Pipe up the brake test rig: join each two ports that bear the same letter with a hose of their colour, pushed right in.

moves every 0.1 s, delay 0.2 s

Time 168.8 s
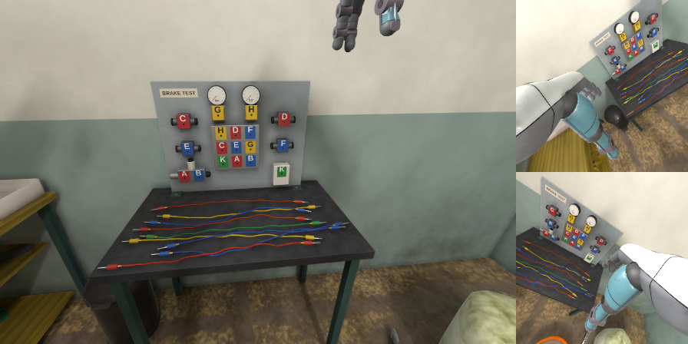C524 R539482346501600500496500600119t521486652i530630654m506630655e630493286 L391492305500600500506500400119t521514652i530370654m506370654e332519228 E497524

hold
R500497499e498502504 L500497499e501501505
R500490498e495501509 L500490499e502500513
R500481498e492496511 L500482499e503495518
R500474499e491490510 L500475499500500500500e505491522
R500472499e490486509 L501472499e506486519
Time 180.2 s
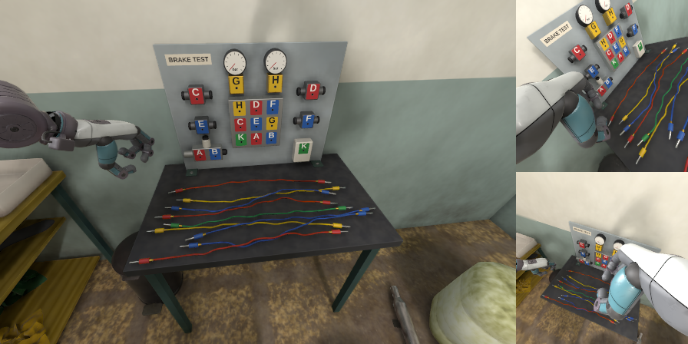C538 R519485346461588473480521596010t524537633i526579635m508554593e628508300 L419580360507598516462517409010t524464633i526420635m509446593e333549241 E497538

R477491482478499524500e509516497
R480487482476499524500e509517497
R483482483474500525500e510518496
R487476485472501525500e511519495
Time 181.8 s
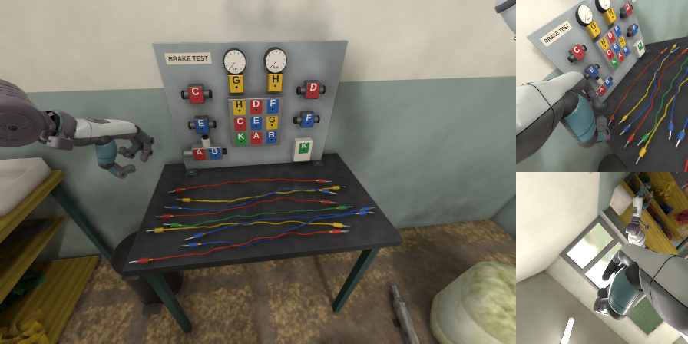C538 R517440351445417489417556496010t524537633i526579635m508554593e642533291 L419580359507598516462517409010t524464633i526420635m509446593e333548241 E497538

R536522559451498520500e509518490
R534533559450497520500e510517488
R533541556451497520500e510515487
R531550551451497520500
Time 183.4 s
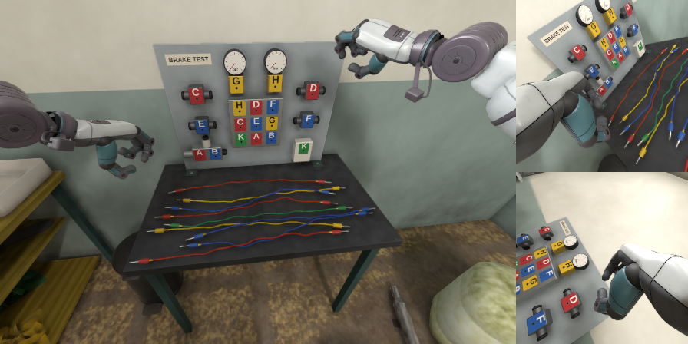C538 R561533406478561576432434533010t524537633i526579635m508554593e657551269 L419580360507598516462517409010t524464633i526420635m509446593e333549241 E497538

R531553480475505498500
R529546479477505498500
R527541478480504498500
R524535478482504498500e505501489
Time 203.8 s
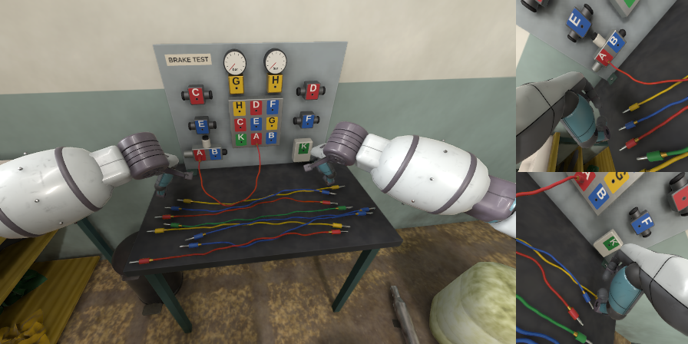C538 R559616393528595510490492599010t524537633i526580635m509555593e637573289 L420616377468595503513507401010t524464633i526420635m509446593e353570274 E497538

R522525499500519501500 L492524495500481499500
R519521499499517501500e497507500 L493521496500484499500
R515516499499513501500 L494516497499487499500
R509510499500508500500 L496511498499492500500
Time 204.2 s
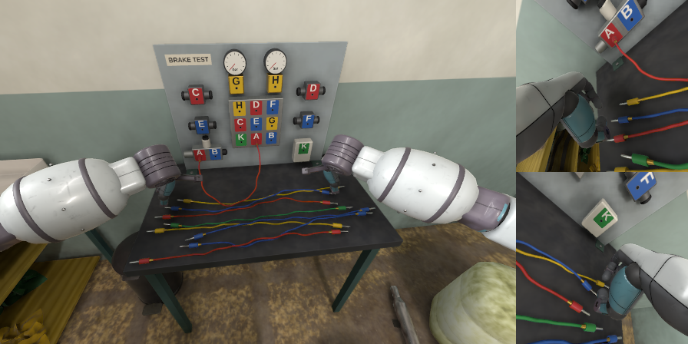C538 R568626392527596502517493598010t524537633i526580635m509555593e636577288 L417626374471596495538507408010t524464633i526420635m509446593e356575276 E497538

R504505500500504499500 L499505499500496500500
hold
R500499500500500500500 L500499500
hold
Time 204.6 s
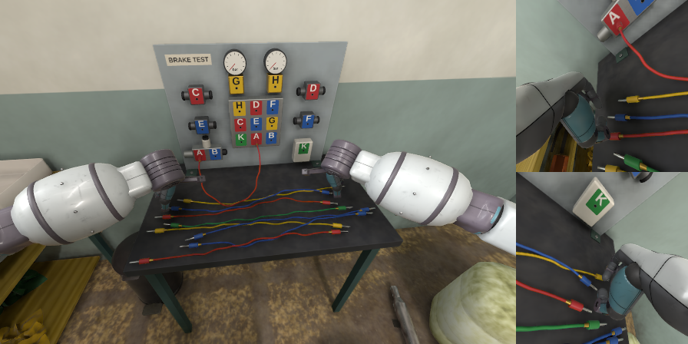C538 R570629392527596499524494597010t524537633i526580635m509555593e636578288 L416629374472596493545506411010t524464633i526420635m509446593e358577277 E498538

R500500500 L500500500500501500500
R498501501 L500501500500505500500
R496502501501500500500 L500502500500510500500
R495502501502500499500 L500502499500514500500
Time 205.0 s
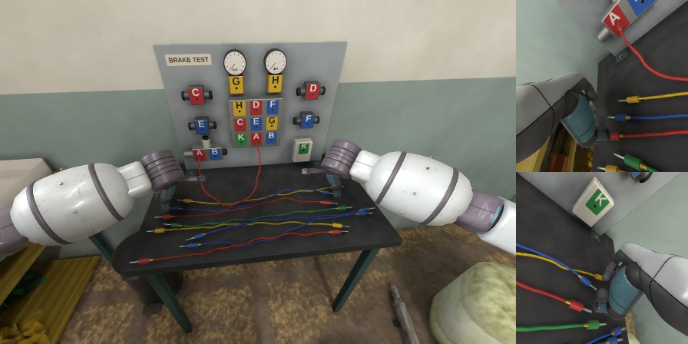C538 R570629392527596500524494597010t524537633i526580635m509555593e635578288 L416629374472596493543506410010t524464633i526420635m509446593e357577276 E497538

R496501500502500499500 L500502499500518500500
R496501501502500499500 L500502499500520500500
R495502501502500500500 L500503500500520499500e485491483
R494503501503500500500 L500503500500520499500
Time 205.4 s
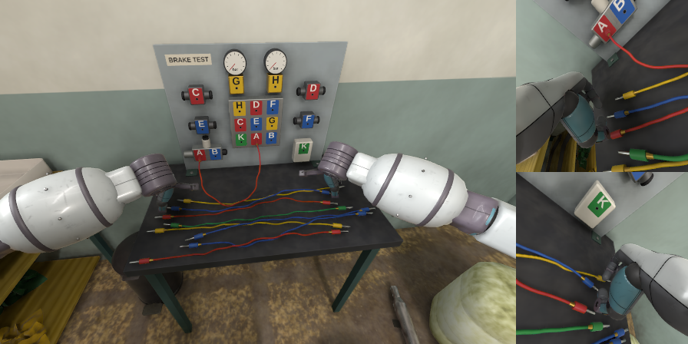C538 R568630393528596502524491597010t524537633i526580635m509555593e635579289 L416630374470595500521506402010t524464633i526420635m509446593e353575271 E497538

R493503501503500499500 L500503499500521499500
R493503502503500499500 L501503499500521499500
R493503502502500499500 L500503499500520499500e487489484
R494503501502501499500 L500503500500520499500
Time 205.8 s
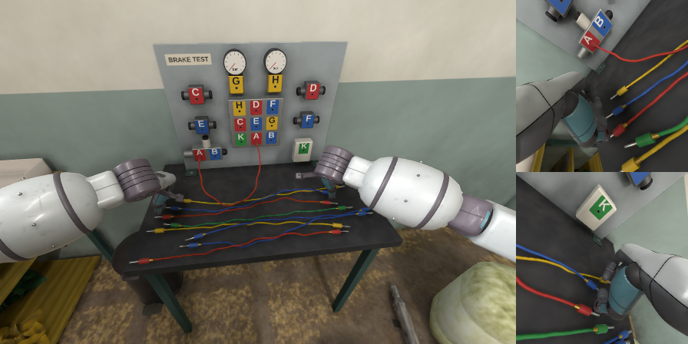C538 R566630394529596506524487596010t524537633i526580635m509555593e633581289 L416631374471595508493506400010t524464633i526420635m509446593e347572264 E498538

R494503501503501499500 L499503500500520499500
R494503501 L499503500500520499500
R495504501502500500500 L499504500501518499500
R496505501502500500500 L500508500500514499500
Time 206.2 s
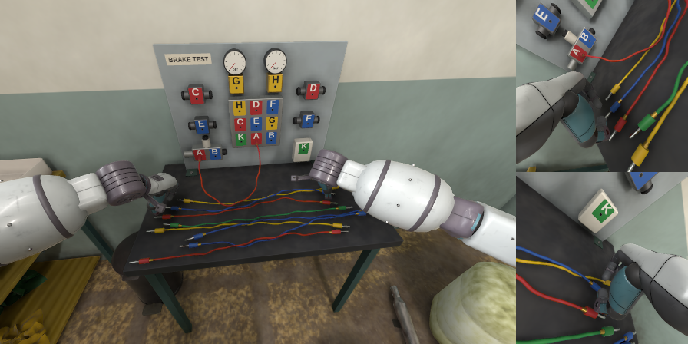C538 R563631394530595509525484595010t524537633i526580635m509555593e631582290 L416632374474595515465505406010t524464633i526420635m509446593e343568259 E497538

R497506500 L500513499500509499500
R498505501 L502513500500502499500
R499504500 L504510499500495499500
R500504500t501500500 L507505499500489500500
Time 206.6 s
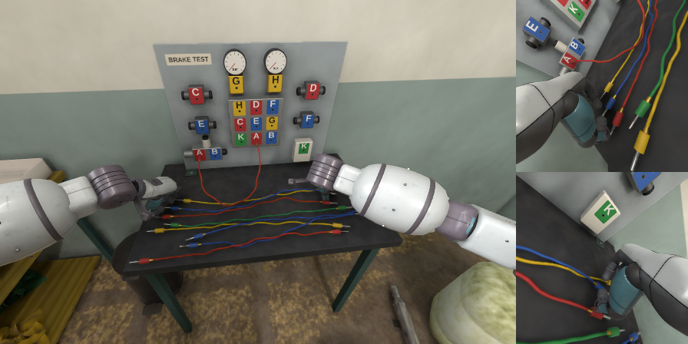C538 R562633394530595510525482595010t523537633i526580635m509555593e631584290 L417636374477596519453506412010t524464633i526420635m509446593e342568257 E498538

R500506500 L509502499500485500500e508508511
R500507500 L511501499500482500500e511509515
R500508500t502499501 L512501499500481500500
R501509500501500499500 L512501499500481501500
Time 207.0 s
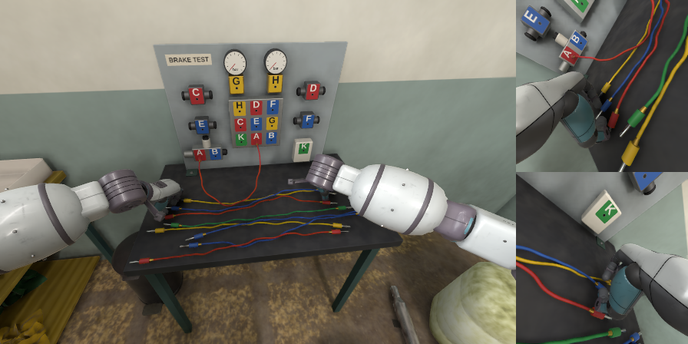C538 R562634395529595510525483595008t523538632i526580635m509555593e630584291 L420637374475596514470506405010t524463633i526420635m509446593e345571261 E497538

R501510500t503498502 L511501499500482501500t501499501
R501511499t503497502 L509501499500485501500
R501512499t503496502 L506502500500488501500
Rt504495502 L504502501500493501500
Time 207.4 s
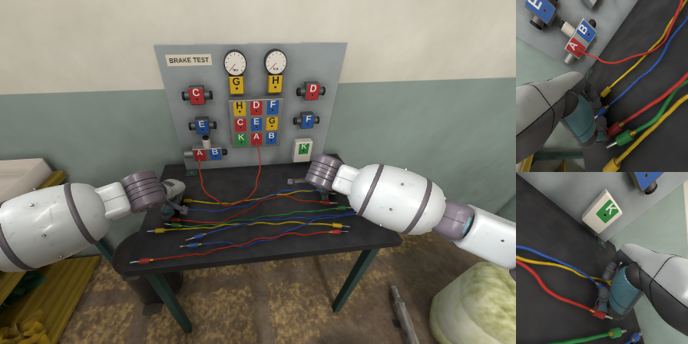C538 R562634395529595509525483595007t523540633i526580635m509555593e630584291 L424637373472596508494506400009t524463634i526420635m509446593e351577267 E497538

Lt501500500
Rt504494502
Rt505494502
Rt505493502
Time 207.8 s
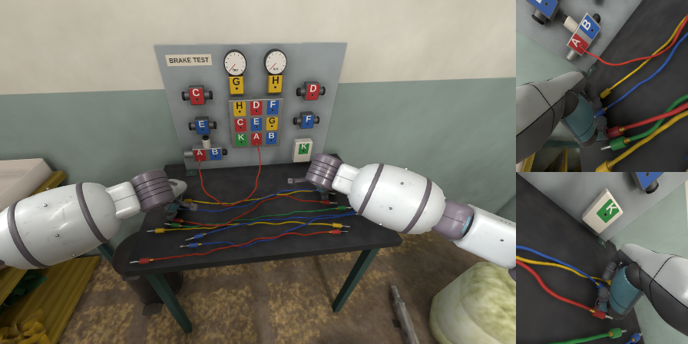C538 R562634395529595508525484595007t523539633i526580635m509555593e630584291 L425637373472596506500506400009t524463634i526420635m509446593e352578269 E497538

Lt501501500
R502507498t505493502e504499497
R504498497t506493502e506495497
R509491496503502499500 Li500501500
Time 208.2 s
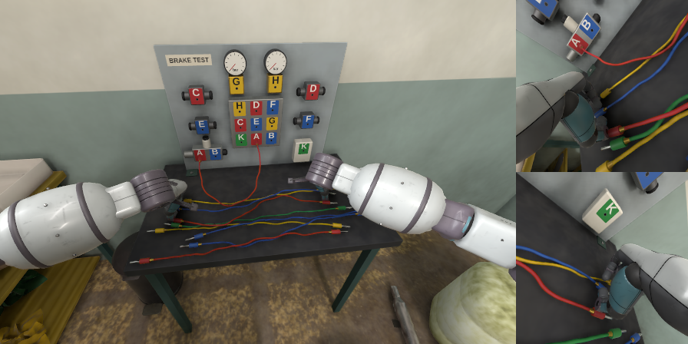C538 R562634395529595508525484595009t523538633i526580635m509555593e630584291 L425637373471596506500506400009t524463633i526420635m509446593e352578269 E497538

R515486495503505499500t503496501 L500501500
R519486495502508499500t498502499
R518491495501508499500t496504499 Lt502500499
R512497497500507500500t496505499
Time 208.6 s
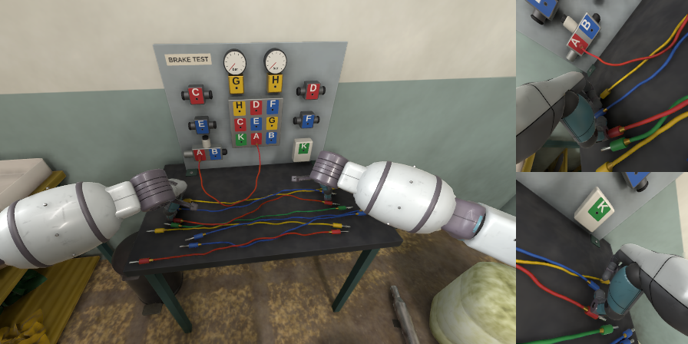C538 R567629393530595509531482593015t528532635i526580635m509555593e633581289 L425637373471596506500506400009t524463633i526421635m509446593e352578269 E497538

R506500499
hold
Lt501501501i500499500
hold
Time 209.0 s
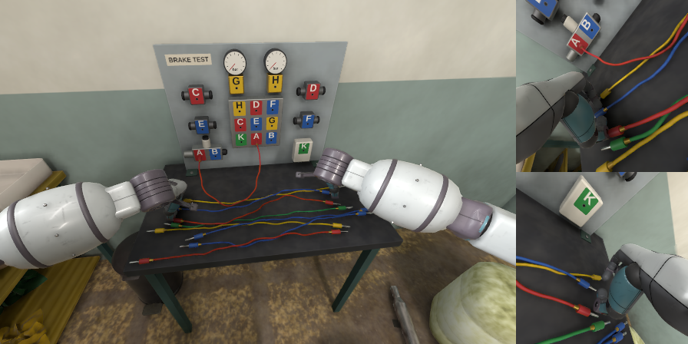C538 R571629392531595507536482591010t524537634i526580635m509555593e634581288 L425637373471596506500506400009t524463632i526421635m509446593e352578269 E497538

hold
hold
Li500500499
hold
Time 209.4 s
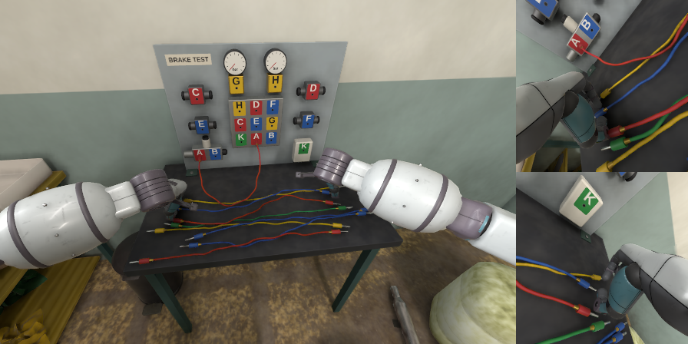C538 R570629392531595507536482591010t524537634i526580635m509555593e634581289 L425637373471596506500506400010t524463633i526420635m509446593e352578269 E497538

R495502501500498499500
R486506504500495499500
R480511506500493500500e492503507 Li500500501
R479515506500493500500e492504506 Lt501500500
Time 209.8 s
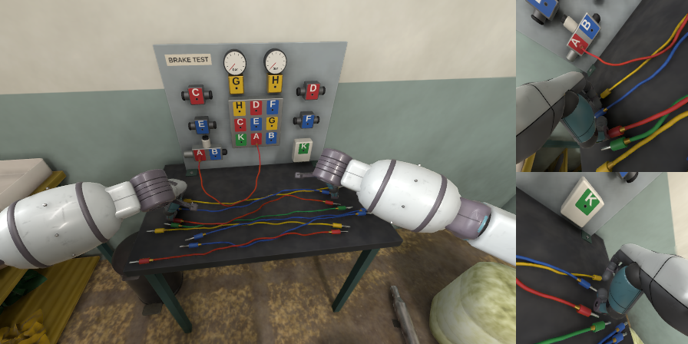C538 R568629393531595508533481592010t524537634i526580635m509555593e633582290 L424637373471596506500506400010t524464633i526420634m509446593e352578269 E497538

R485516504500494500500
R492516502
R499515500 Lt501499500
hold
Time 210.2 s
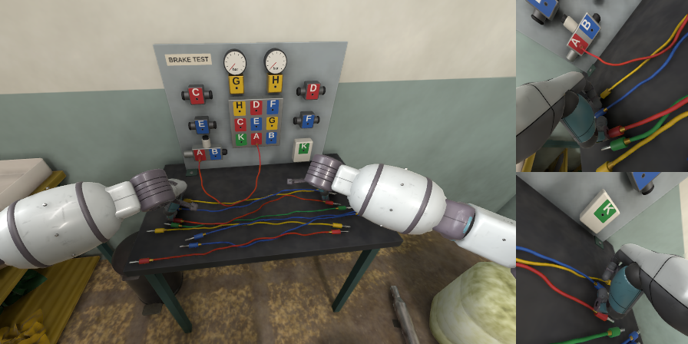C538 R561634395531595510526482595009t524538633i526580635m509555593e630584292 L425637373471596506500506400010t524464633i526420635m509446593e352578269 E497538

R502505500
Rt500498501 Lt500500501
hold
Rt500497501
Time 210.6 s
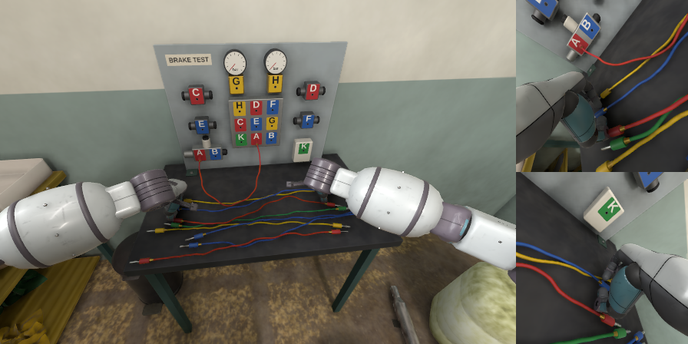C538 R561636395530595510526482595008t524538632i526580635m509555593e630585291 L425637373471596506500506400009t525463633i526420635m509446593e352578269 E497538

hold
Rt501497502
hold
Rt501497503 Lt500500499
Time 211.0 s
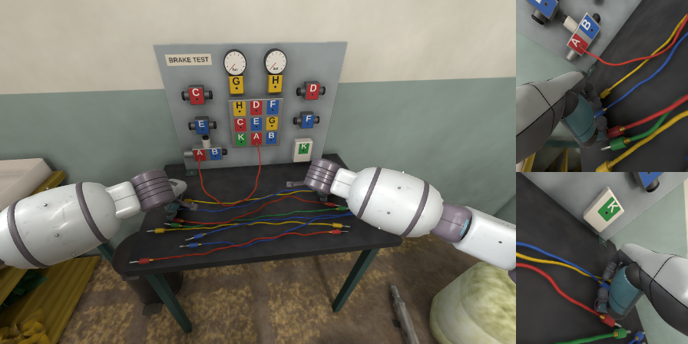C538 R561636395530595510526482595009t524538632i526579635m509555593e630585291 L425637373471596506500506400009t524463634i526420635m509446593e352578269 E497538

Rt501496503
hold
hold
Li500501500
